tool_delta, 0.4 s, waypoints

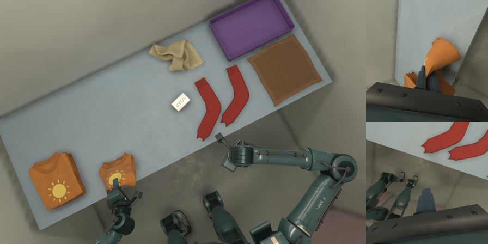R 187 1039 10, 0 100 1, 54 -1 84, 0. L -267 1120 -101, -31 72 62, 32 69 -65, 7. Base. Camera 2061, 0 99 13, 100 0 0

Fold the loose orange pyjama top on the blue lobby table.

R500500500500500500502 L496440489477500500498 B501500500
